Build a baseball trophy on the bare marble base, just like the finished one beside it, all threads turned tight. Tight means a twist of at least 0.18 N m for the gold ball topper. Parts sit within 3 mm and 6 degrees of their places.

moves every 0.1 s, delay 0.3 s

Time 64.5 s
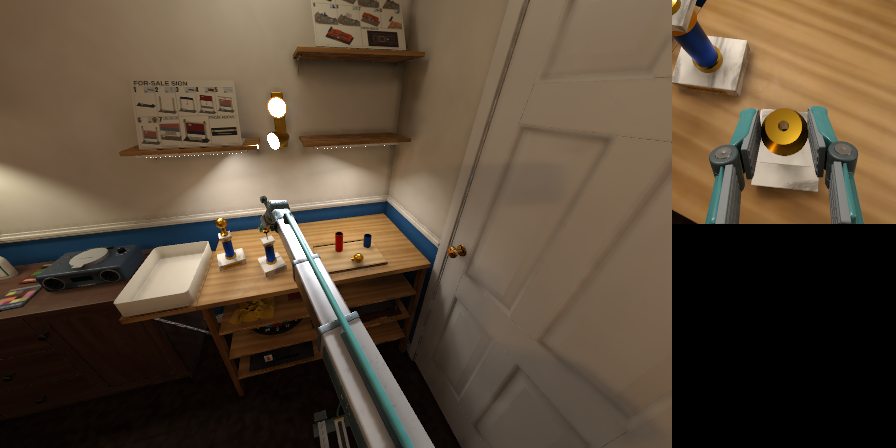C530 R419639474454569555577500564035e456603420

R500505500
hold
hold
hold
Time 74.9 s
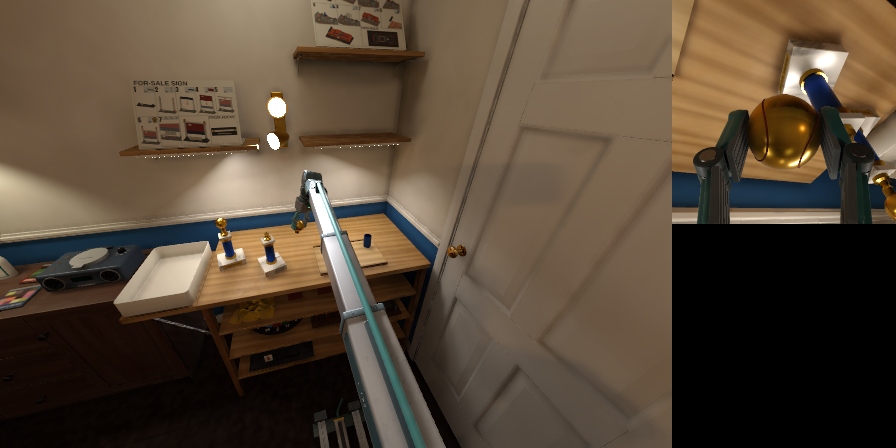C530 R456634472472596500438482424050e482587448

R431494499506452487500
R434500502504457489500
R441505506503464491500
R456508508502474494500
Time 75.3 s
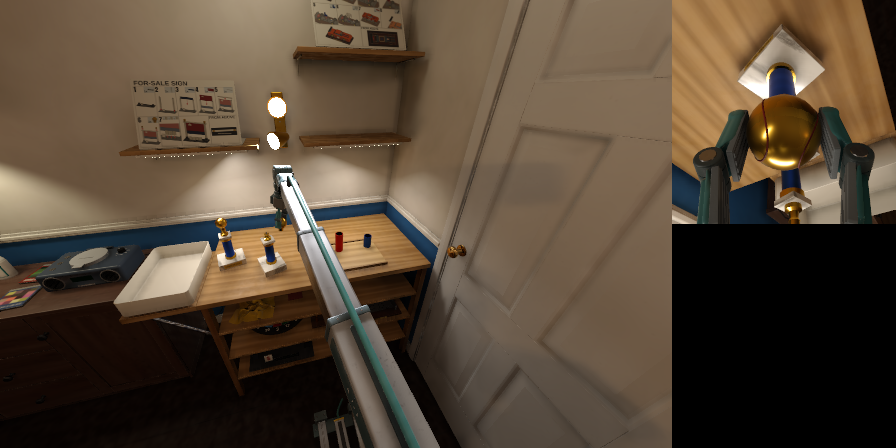C530 R436630471488599499485497401050e456581449

R471508508501483496500
R484507506501491498500
R493504504500495499500
hold
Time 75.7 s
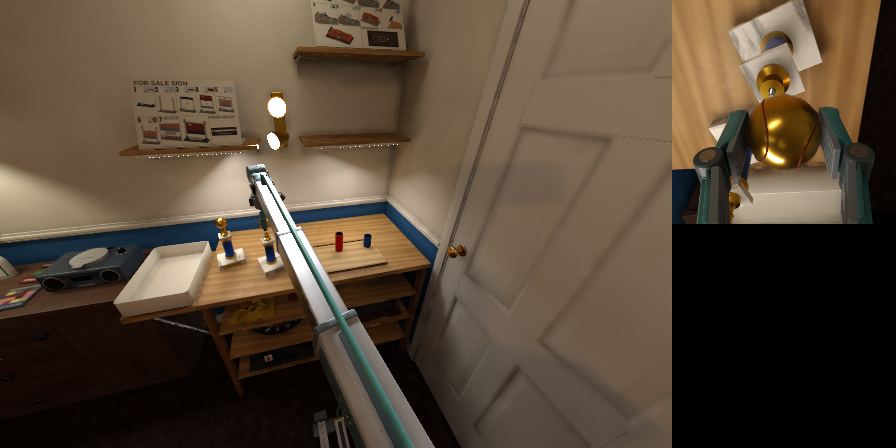C530 R418632472499600499524500403050e432580451

R499500500500499500500
hold
R500500500
hold
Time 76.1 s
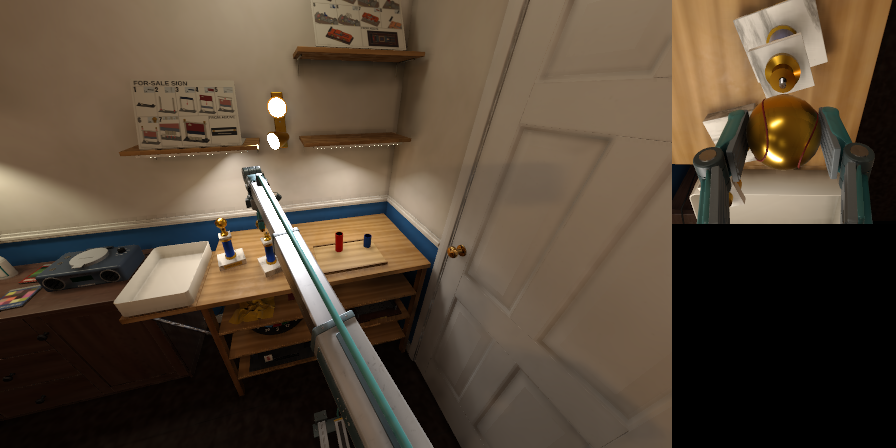C530 R415633474500600500530500405050e427582453

hold
R501500501
R503500501
R505501502
R507501503
R507502503
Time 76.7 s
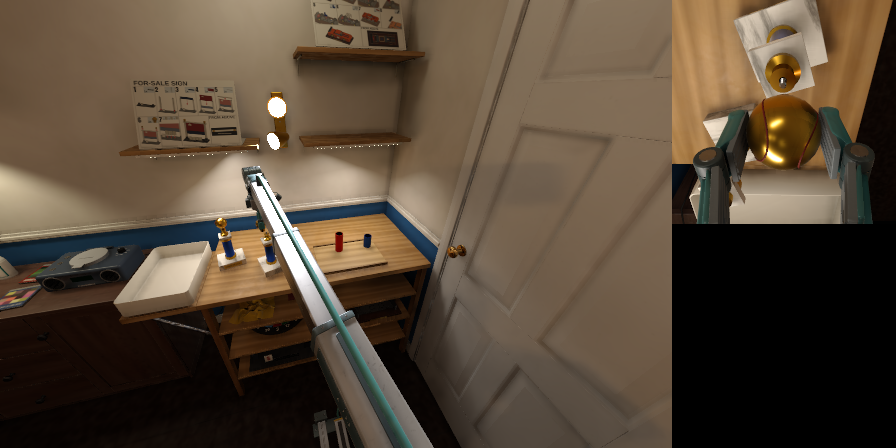C530 R415633474500600500530500405050e427582453

R506503502
R505504502
R503505501
R502505501
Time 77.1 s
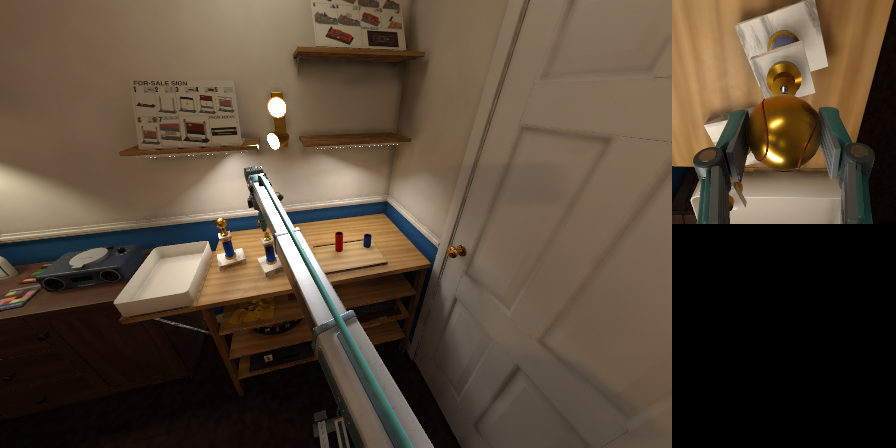C530 R417634475500600500530500405050e428582453

R501505500
R500505500
R500505500
R500504500
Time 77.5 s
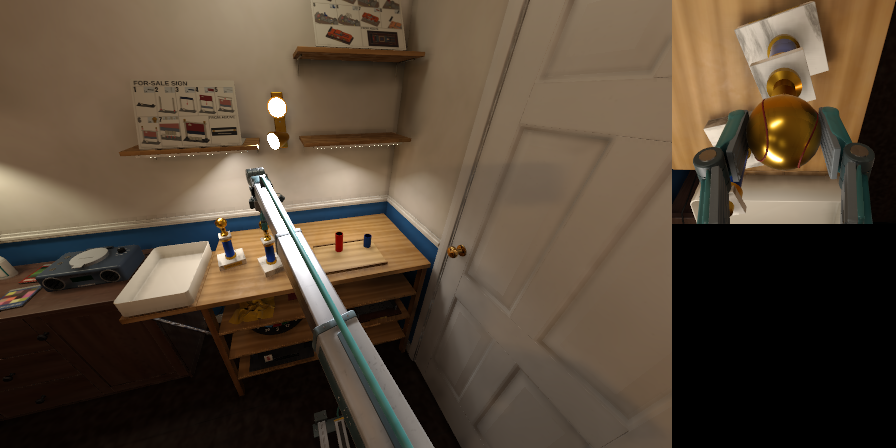C530 R418635475500600500530500405050e430584454

hold
hold
hold
R500502500
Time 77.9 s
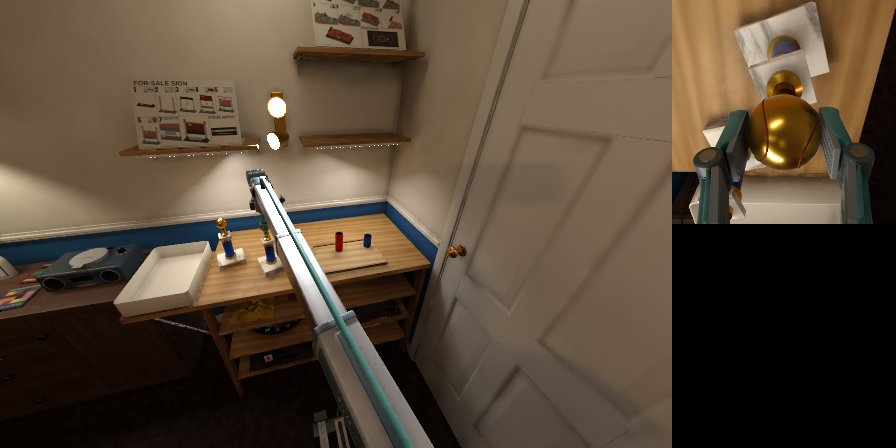C530 R418637475500600500530500405050e430585454

R500504500
R500504500
R500503500500504500500
R499503500500522500500
R499503500500542500500
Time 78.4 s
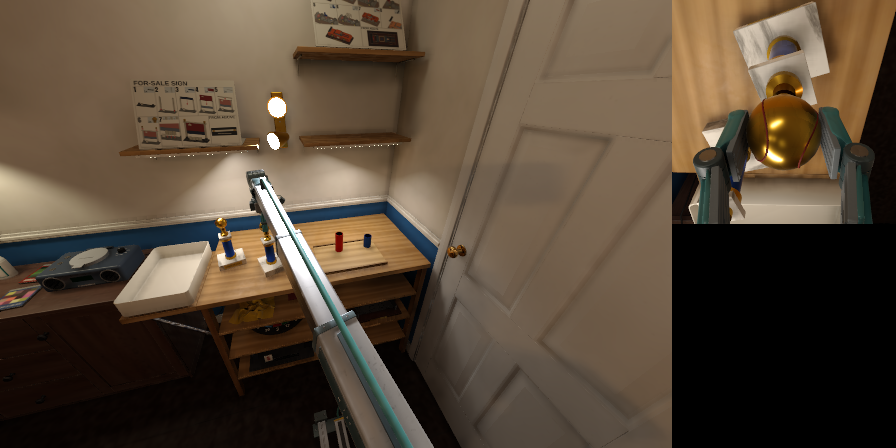C530 R418637475500600500530500405050e430586454

R499503500500559500500
R499503500500566500500
R499503500500569500500
R499503500500570500500
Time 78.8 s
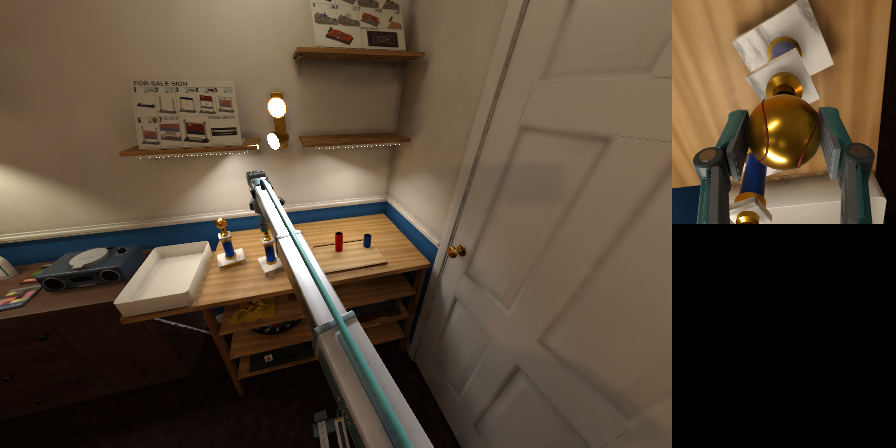C530 R418638475500600500504500400050e430586454

R499503500500571500500
R499503500500571500500
R499503500500571500500
R499503500500570500500
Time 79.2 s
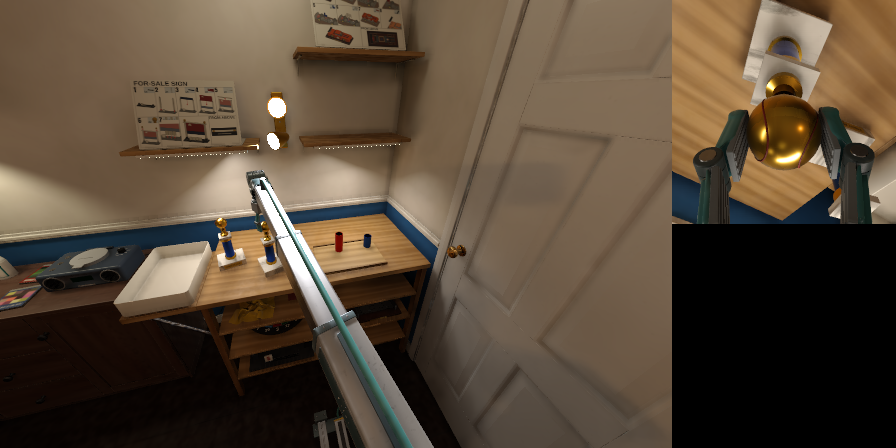C530 R418638475500600500434500425050e430586454

R499502501500570500500
R499502501500570500500
R499502501500571500500
R500502501500571500500
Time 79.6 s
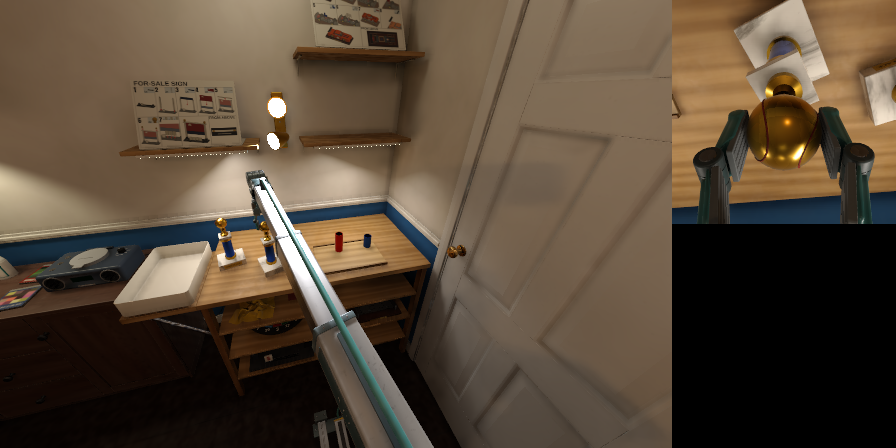C530 R418638475500600500400500493050e429586453

R500502501500571500500
R500502501500570500500
R500502501500570500500
R500502501500571500500
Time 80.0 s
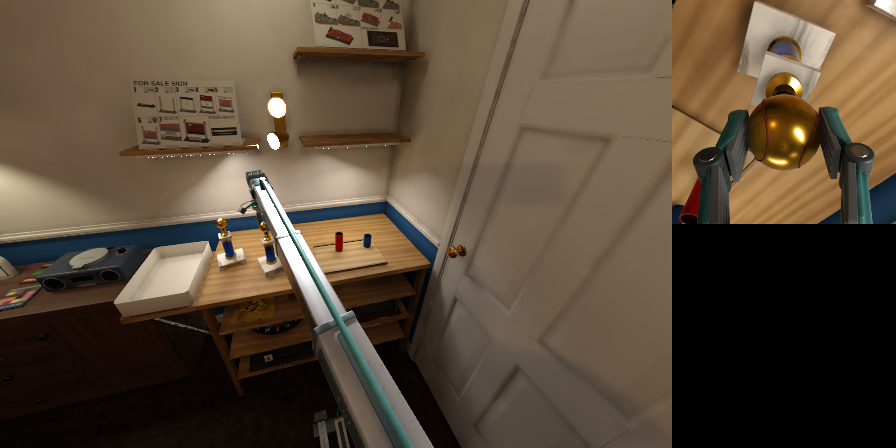C530 R418638475500600500425500566050e429586454

R500502501500571500500
R500502500500571500500
R500502500500570500500
R500502500500567500500
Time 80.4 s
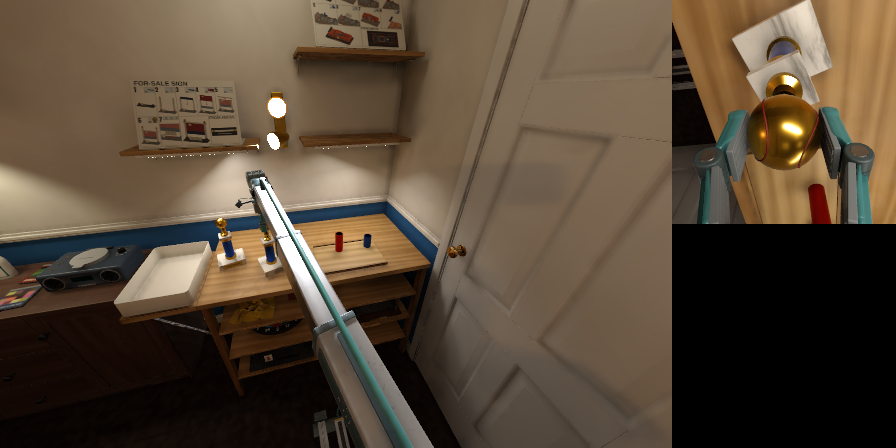C530 R418638475500600500493500600050e429586454

R500502500500549500500
R500502500500528500500
hold
hold
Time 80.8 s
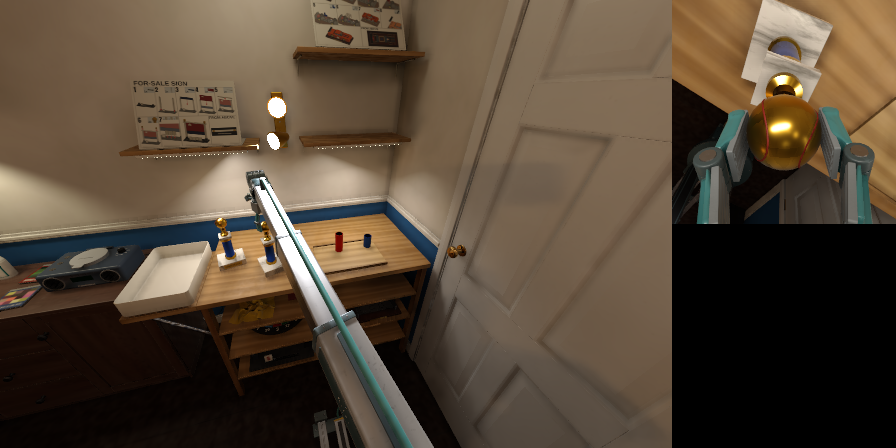C530 R418638475500600500563500578050e429586454

hold
hold
R500502500500501500510
hold
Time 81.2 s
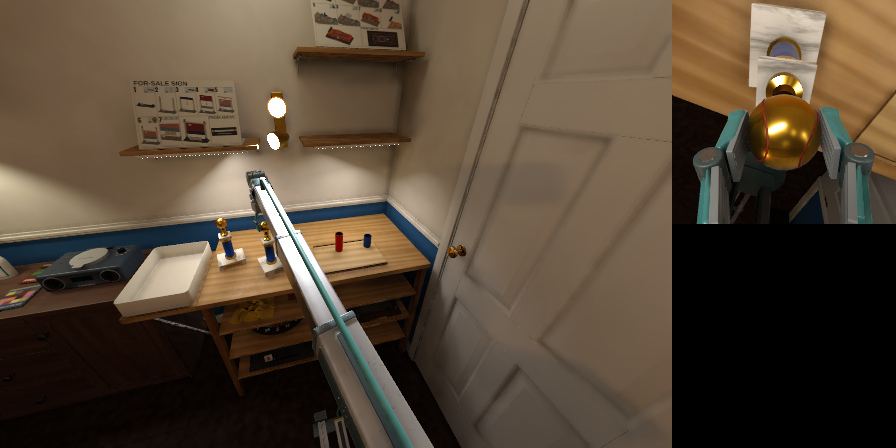C530 R418638475500600500575500567050e429586454

hold
R500501500500500500500
hold
hold
R500500500500487500500
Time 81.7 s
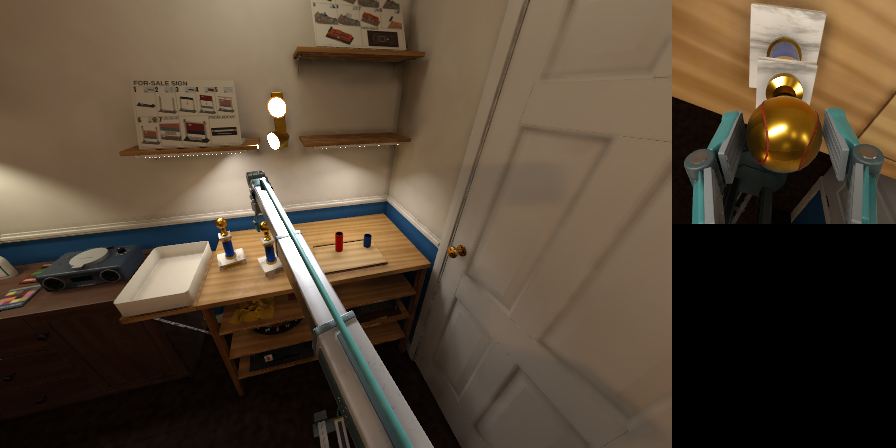C530 R418638475500600500575500566060e429587454

R500500500500465500500
R500500500500445500500
R500500500500433500500
R500500500500428500500
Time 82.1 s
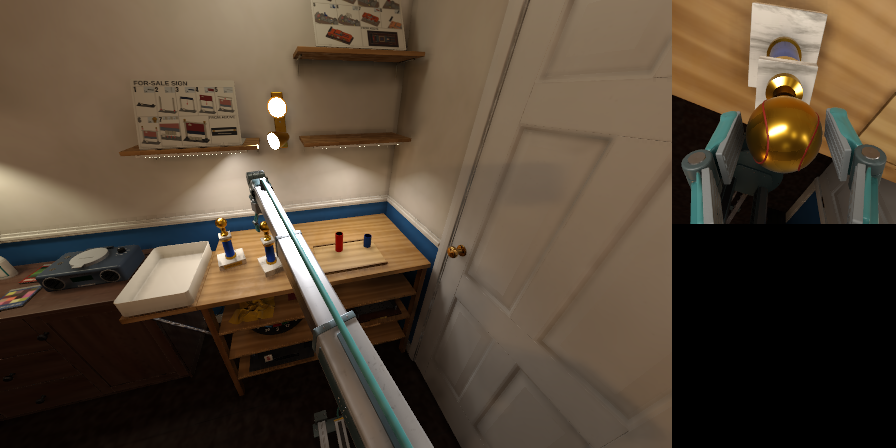C530 R418638475500600500570500571060e429587454

R500500500500426500500
R500500500500425500500
R500500500500425500500
R500500500500426500500
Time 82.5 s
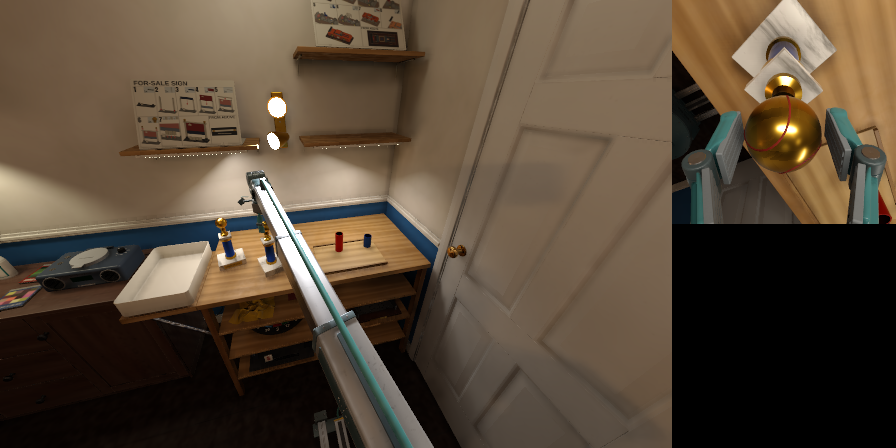C530 R418638475500600500505500600060e429587454

R500500500500426500500
R500499500500426500500
R500499500500425500500
R500500500500425500500
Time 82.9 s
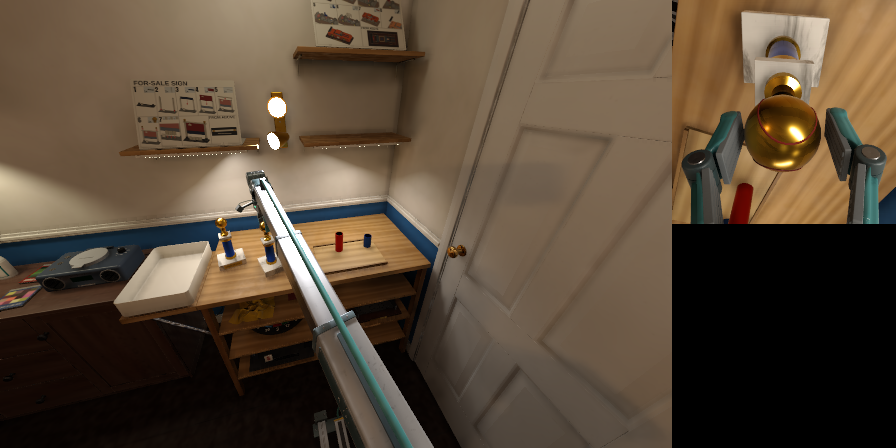C530 R418638475500600500430500571060e429587454

R500500500500425500500
R500500500500426500500
R500500500500426500500
R500500500500426500500
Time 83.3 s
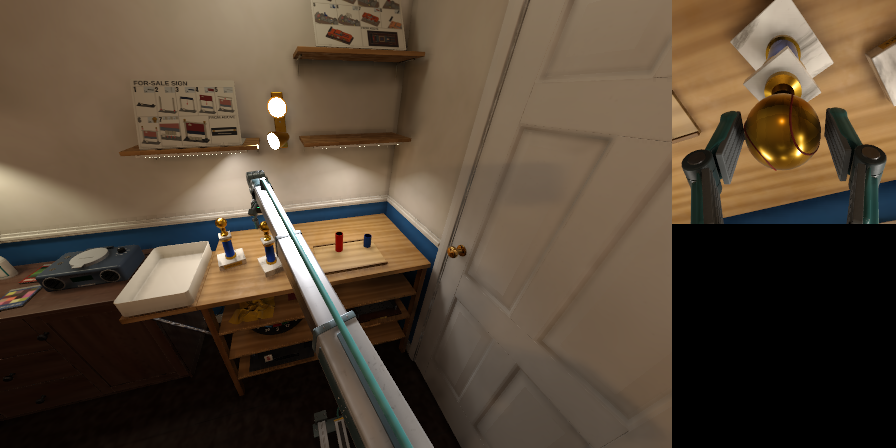C530 R418638475500600500400500495060e429586453

R500500500500425500500
R500500500500425499500
R501500500500425499500
R500500500500426500500
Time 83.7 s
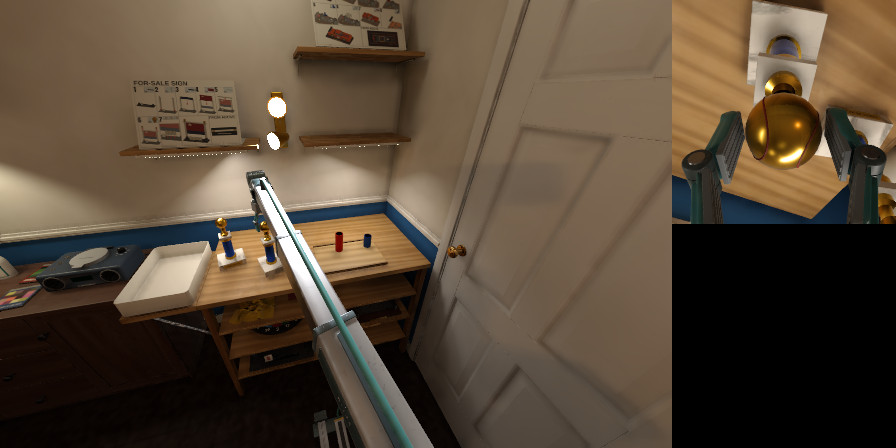C530 R418638475500600500436500423060e430586454

R500500500500426500500
R500500500500426500500
R500500500500425500500
R500500500500425500500
